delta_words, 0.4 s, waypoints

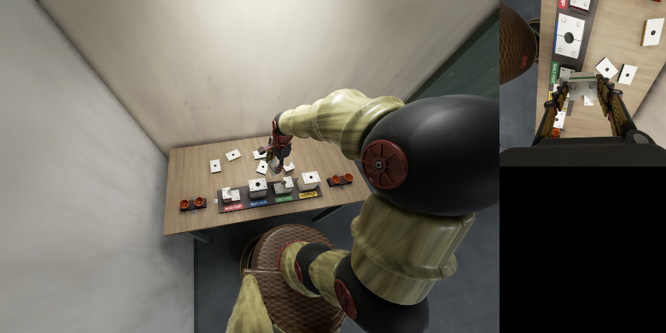R 118 687 396, 0 100 1, -44 -1 90, 57. Camera 1723, 0 87 49, 100 0 0

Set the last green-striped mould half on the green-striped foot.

R right 27 down 53 near 45 cw 14 close 8
